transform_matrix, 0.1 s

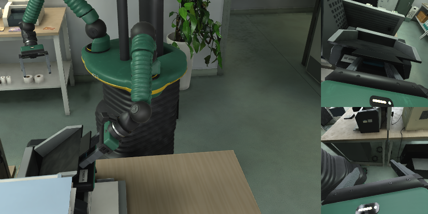R 376 -279 218, 25 70 -67, 95 -31 3, 110. L 567 472 255, 62 -44 -64, -58 -82 0, 70. Base. Camera 1030 1381 1086, -56 -63 -54, -75 67 1
right matrix: 0.193 0.949 0.249 0.376 0.644 -0.314 0.698 -0.279 0.740 0.026 -0.672 0.218; gripper: 0.110
left matrix: 0.526 -0.579 0.623 0.567 -0.372 -0.815 -0.444 0.472 0.765 0.001 -0.644 0.255; gripper: 0.070
base: 0.000 0.000 0.000

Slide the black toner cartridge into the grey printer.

right matrix: 0.192 0.949 0.250 0.376 0.643 -0.314 0.699 -0.280 0.742 0.027 -0.670 0.218
left matrix: 0.522 -0.579 0.626 0.585 -0.372 -0.815 -0.444 0.459 0.768 -0.001 -0.641 0.270; gripper: 0.060
base: 0.000 0.000 -0.001
